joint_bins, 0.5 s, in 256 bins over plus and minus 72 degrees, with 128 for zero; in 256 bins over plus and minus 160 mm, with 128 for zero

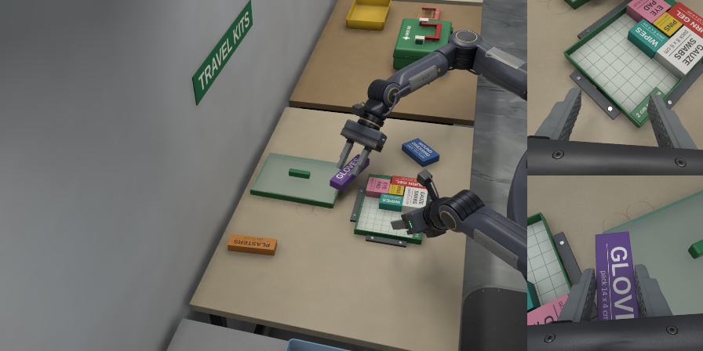R joints 31 74 69 86 111 -42 -22, 601 4 73, 30 66 -69, 92 -40 1, 38. L joints 85 57 92 128 110 -40 -12, 421 201 101, 46 -54 -71, -76 -65 0, 65. Torso joints 461. Base. Camera 398 1289 1117, 25 -73 -63, -96 -28 -6

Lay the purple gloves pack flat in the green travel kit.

112 142 134 124 135 114 106 82 128 128 128 128 128 128 128 152 128 128 128 128
